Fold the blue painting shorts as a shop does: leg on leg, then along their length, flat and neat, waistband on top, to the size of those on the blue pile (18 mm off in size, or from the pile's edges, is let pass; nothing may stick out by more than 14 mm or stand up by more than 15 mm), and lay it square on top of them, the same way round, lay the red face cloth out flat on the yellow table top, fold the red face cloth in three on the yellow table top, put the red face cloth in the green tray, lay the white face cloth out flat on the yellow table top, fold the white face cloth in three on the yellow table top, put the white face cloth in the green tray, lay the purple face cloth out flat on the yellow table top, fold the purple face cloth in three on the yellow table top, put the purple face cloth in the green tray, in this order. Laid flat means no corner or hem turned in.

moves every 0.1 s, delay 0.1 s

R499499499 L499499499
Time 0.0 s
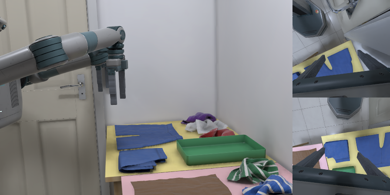C510 R469563593500600500519500598128e421507524 L438568723500600500519500598128e444513640

R498500493500502500500 L502500497
R497502484500505500500 L506501493
R496505469500510500500 L513503488
R495508456500514500500 L519505482
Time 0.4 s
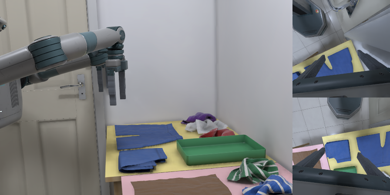C510 R469563591500600500522500598128e421507523 L440569722500600500519500598128e444513639

R495510445500517500500 L524506478
R494511441500518500500 L527507475
R494511440500519500500 L527507475
R494511441500519500500 L527508475
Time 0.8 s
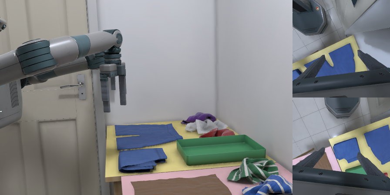C510 R467567573500600500540500591128e416510509 L448571715499600500519500598128e443517633

R494511441500519500500e477508457 L527508476
R494511441500519500500e476508459 L527508477
R494511441500519500500e475507461 L527508477
R494511441500519500500 L527508477
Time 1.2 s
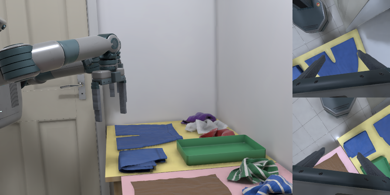C510 R465571553500600500560500580128e407512494 L457574706499600500519500598128e440521626

R494511441500519500500 L527508476
R494510441499519500500 L528508477
R494511442499519500500 L527508477
R494511442499519500500 L527508477e497520491
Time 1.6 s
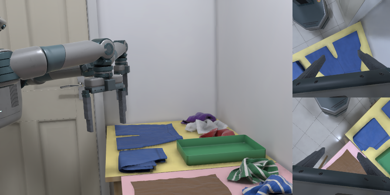C510 R463575533500600500576499565128e398515481 L466577698499600500519500598128e438524621

R494511442500519500500 L527508477e499532494
R494511442500519500500e475509476 L527508477e501540497
R494510442500519500500e476507478 L528508477e501538499
R494510442500519500500e477506480 L527508477e500532500
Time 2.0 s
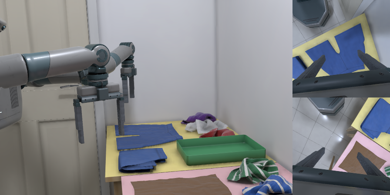C510 R461579513500600501589499546128e388519472 L476580690499600501519500598128e437533618

R494510448499517500500 L524508480e500523501
R495508457499514500500 L520506484e499517500
R497504472499509500500 L513504490e500510501
R498501486 L507502495
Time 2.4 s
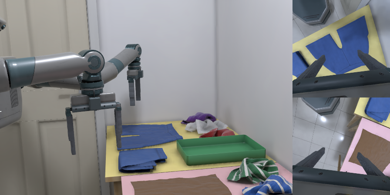C510 R459583496500600500596500528128e380521465 L484582683499600501519499598128e437541618

hold
L500499501
hold
hold
hold
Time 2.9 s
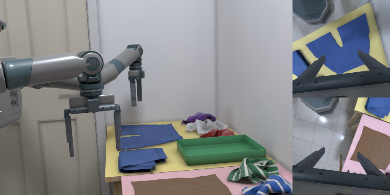C510 R459583493500600500597500526128e379522464 L485583682500600500519500598128e437543618

hold
R499498502 L498499502
R499497503
hold
L499499502
hold
R499499501
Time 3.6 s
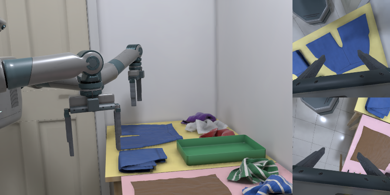C510 R459583494500600500596500526128e379521464 L485583682500600500519500598128e437542618

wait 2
L499500501
R499500501e502497501 Le500500500
Re502494500 L499501501e499499500
Re502491500 Le499498501
Re502489500 Le498498501
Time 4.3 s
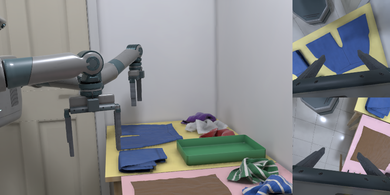C510 R459583494500600500596500526128e379520464 L485583682500600500519500598128e437542618

Re502489500 Le498498501
R499499501e502488500 L499499501e498497501
Re502489500 Le498497501
R499498501e503490501 Le498497501
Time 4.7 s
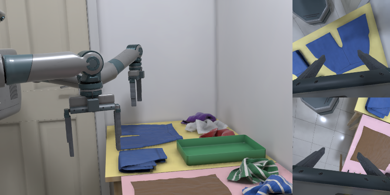C510 R459583494500600500596500526128e379516464 L485583682500600500519500598128e436541618

Re503493501 L499499501e498498501
hold
hold
hold
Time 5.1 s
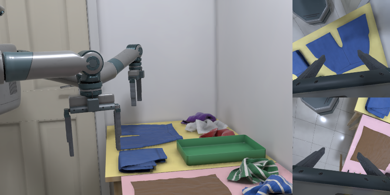C510 R459583494500600500596500526128e379513463 L485583682500600500519500598128e436540618

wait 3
L499497501
Re503498502 L499495501e501495501
R499499501e503496502 L499492501e500492501
Re503494501 L499489501e500489500
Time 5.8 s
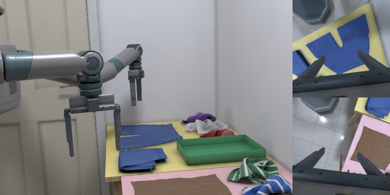C510 R459583494500600500596500526128e379513463 L485582682500600500519500598128e436540618

Re503493501 L499487501e500488501
Re503492502 L499485501e500486501
Re503491502 L499482501e501483501
Re503491502 L499479502e501481501
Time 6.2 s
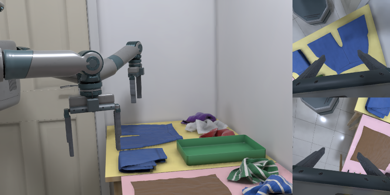C510 R459583494500600500596500526128e379510463 L485578682500600500519500598128e436535618

Re504491502 L499477501e501479501
Re504489502 L499475501e501477502
Re504487502 L499474501e500476501
Re504486503 L499474501e500475501
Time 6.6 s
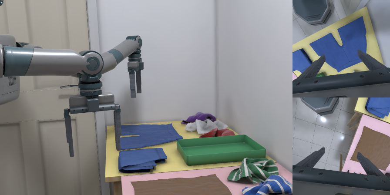C510 R459583494500600500596500526128e379507463 L485571682500600500519500598128e436528618

Re504486503 L499473501e500473501
Re505486503 L499472501e500472501
R499500501e505486503 L499471501e500471500
Re505486504 L499470501e501472501
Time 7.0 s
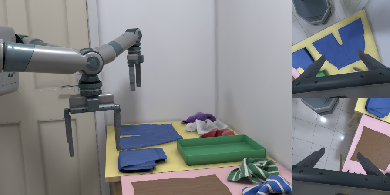C510 R459583494500600500596500526128e380502464 L485562682500600500519500598128e436519618

Re505487504 L499470502e501473502
Re505487504 L499470502e501473502
Re505486504 L499471502e501472502
Re505486505 L499473501e500473501
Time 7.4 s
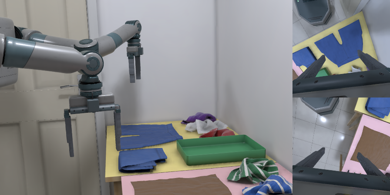C510 R459583494500600500596500526128e381497464 L485552682500600500519500598128e436510618

Re505486505 L499474501e500474501
R499498501e506486505 L499475501e499475500
Re505487505 L499477501e500476501
Re505489505 L499479501e500479501
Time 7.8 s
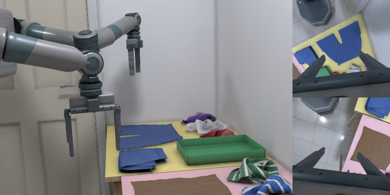C510 R459583494500600500596500526128e382491465 L485543682500600500519500598128e436501618

R499498501e505491505 L499481501e500481501
Re505492505 L499483501e500484501
L499485501e500486500
L499487502e501488501
